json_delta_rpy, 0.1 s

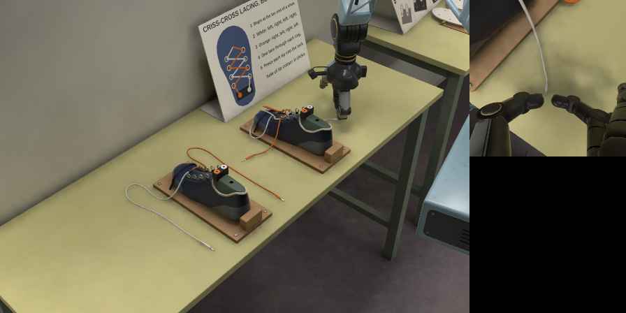R 579 -462 32, 1 -1 -100, 55 -83 1, 12, tips 0 -19 158, 30 125 157, 0 17 160, -30 124 157. Base. Camera 60 969 1087, 41 -66 -63, -86 -52 -2

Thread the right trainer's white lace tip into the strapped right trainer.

{"arm": {"position": {"x": 3.0, "y": 2.3, "z": -6.5}, "rotation": {"roll": -0.1, "pitch": -0.3, "yaw": -0.3}}}
